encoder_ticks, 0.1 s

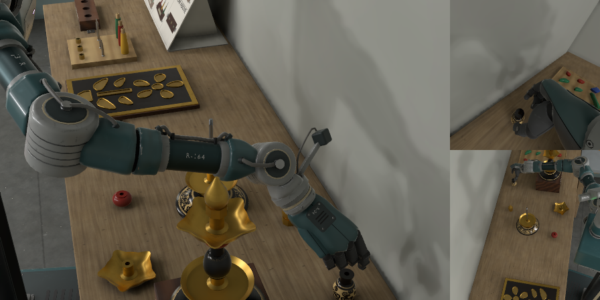R joints 66 61 -81 69 48 -43 90, 674 -467 109, 32 22 -92, 58 -81 1, 37, tips 15 11 124, 15 82 126, 6 44 74, -10 41 66, -21 39 60. Torso joints 723. Base. Camera 402 -1246 888, 7 81 -58, 100 -8 0
2803,2740,1121,2829,2597,1563,3068,37,15,11,124,15,82,126,6,44,74,-10,41,66,-21,39,60,723,0,0,2048

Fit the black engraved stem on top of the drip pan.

2795,2703,1092,2785,2539,1560,3173,36,15,11,124,15,82,126,6,44,74,-10,41,66,-21,39,60,722,0,0,2048
